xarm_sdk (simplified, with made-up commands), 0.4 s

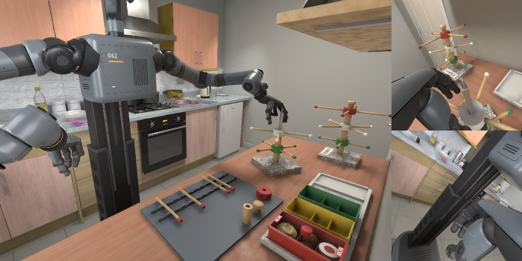R 227 -298 189, -15 12 -98, -76 62 19, 22, tips 17 27 123, 25 66 125, 6 66 124, -13 40 66. L 563 504 236, 31 -17 -94, -49 -87 -1, 66, tips 17 -5 124, 27 -88 125, 6 -88 124, -13 -40 67. Base. Camera 873 -457 474, -62 72 -30, 76 65 0
right.set_servo_cartesian([227.0, -298.4, 188.6, 168.8, 0.1, -129.0])
right.set_gripper_position(194)
right.move_thumb(16.9, 27.4, 123.4)
right.move_index(25.2, 66.1, 125.0)
right.move_middle(5.6, 65.6, 124.4)
right.move_ring(-13.1, 40.2, 66.4)
left.set_servo_cartesian([563.2, 503.7, 236.4, -179.5, -20.6, -29.7])
left.set_gripper_position(585)
left.move_thumb(16.7, -5.5, 123.8)
left.move_index(27.3, -87.6, 125.2)
left.move_middle(5.6, -88.3, 124.4)
left.move_ring(-13.1, -40.3, 66.6)
base.move(0.0, 0.0, 0.0)

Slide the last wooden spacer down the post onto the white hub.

right.set_servo_cartesian([226.6, -298.3, 188.8, 168.9, 0.1, -129.0])
right.set_gripper_position(199)
right.move_thumb(16.9, 27.5, 123.4)
right.move_index(25.0, 66.6, 124.8)
right.move_middle(5.6, 64.8, 124.1)
right.move_ring(-13.1, 40.1, 66.5)
left.set_servo_cartesian([510.4, 455.6, 267.8, -185.3, -23.7, -33.9])
left.set_gripper_position(587)
left.move_thumb(16.5, -5.0, 123.0)
left.move_index(27.2, -87.8, 125.2)
left.move_middle(5.6, -88.4, 124.4)
left.move_ring(-13.1, -40.3, 66.7)
